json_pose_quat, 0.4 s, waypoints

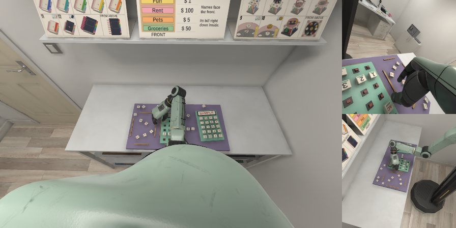R 500 237 933, -1 11 -99, -70 71 8, 21, tips 19 28 149, 20 84 150, 8 53 90, -14 49 79. Base. Camera 98 22 1754, 50 16 -85, 31 -95 0
{"arm": {"position": [0.500, 0.237, 0.933], "rotation": [0.016, -0.379, 0.924, 0.052], "gripper": 0.021, "thumb": [0.019, 0.028, 0.149], "index": [0.020, 0.084, 0.150], "middle": [0.008, 0.053, 0.090], "ring": [-0.014, 0.049, 0.079]}, "base": [0.000, 0.000, 0.000]}

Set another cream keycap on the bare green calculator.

{"arm": {"position": [0.499, 0.330, 0.927], "rotation": [0.028, -0.554, 0.829, 0.069], "thumb": [0.019, 0.029, 0.149], "middle": [0.007, 0.053, 0.090], "ring": [-0.014, 0.048, 0.079]}}
